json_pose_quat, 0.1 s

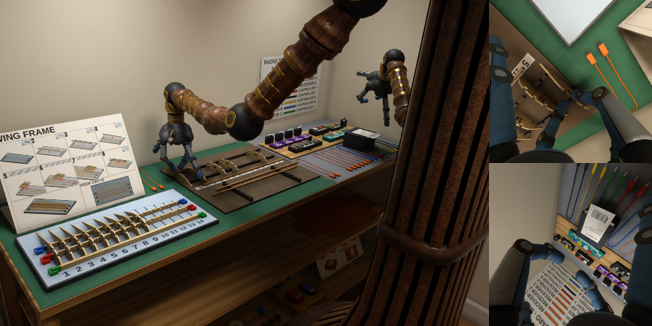R 519 -622 1008, 49 -42 -77, 42 88 -22, 37, tips 0 -29 163, 146 0 157, 0 28 163, -146 0 158. L 752 283 821, 0 0 -100, -4 100 0, 11, tips 0 15 178, 144 0 160, 0 -16 179, -146 0 157. Base. Camera -478 1077 1483, 67 -62 -40, -66 -75 5
{"right": {"position": [0.519, -0.622, 1.008], "rotation": [0.295, 0.172, 0.924, -0.173], "gripper": 0.037, "thumb": [0.000, -0.029, 0.163], "index": [0.146, 0.000, 0.157], "middle": [0.000, 0.028, 0.163], "ring": [-0.146, 0.000, 0.158]}, "left": {"position": [0.752, 0.283, 0.821], "rotation": [0.000, -0.020, 1.000, -0.002], "gripper": 0.011, "thumb": [0.000, 0.015, 0.178], "index": [0.144, 0.000, 0.160], "middle": [0.000, -0.016, 0.179], "ring": [-0.146, 0.000, 0.157]}, "base": [0.000, 0.000, 0.000]}

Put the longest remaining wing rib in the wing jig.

{"left": {"position": [0.751, 0.283, 0.811], "index": [0.146, 0.000, 0.157], "middle": [0.000, -0.015, 0.179], "ring": [-0.145, 0.000, 0.158]}}
